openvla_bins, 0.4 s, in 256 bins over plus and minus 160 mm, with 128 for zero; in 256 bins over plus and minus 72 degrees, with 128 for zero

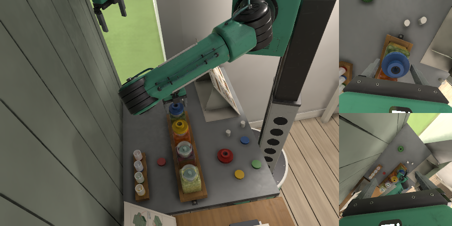R -215 -362 944, 12 64 75, 48 -70 52, 110. L 34 -27 1230, 14 64 75, 95 -31 9, 88. Base. Camera 1062, -13 -65 -75

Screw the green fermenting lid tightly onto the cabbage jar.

128 128 128 128 128 128 255 127 121 121 128 129 130 204 128 128 128
